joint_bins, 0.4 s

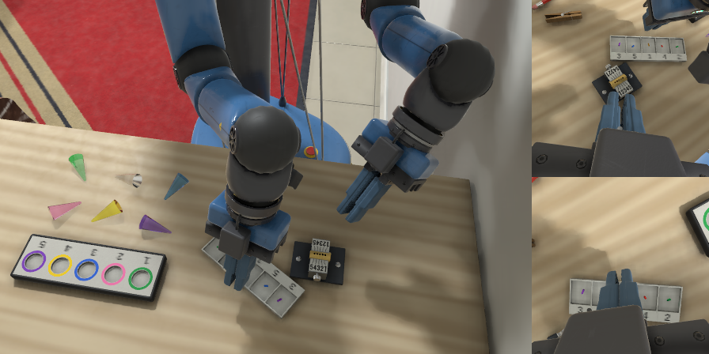R joints 5 23 100 -17 -107 42, 605 -324 49, 22 -31 -93, -81 -59 0, 5. L joints -25 34 84 31 -91 -46, 609 -147 101, 14 -63 -77, -98 -20 0, 7. Torso joints 576. Camera 840 -395 635, -51 25 -82, 45 89 0

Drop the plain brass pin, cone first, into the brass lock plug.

105 106 144 84 154 149 20 135 124 135 131 122 125 23 128
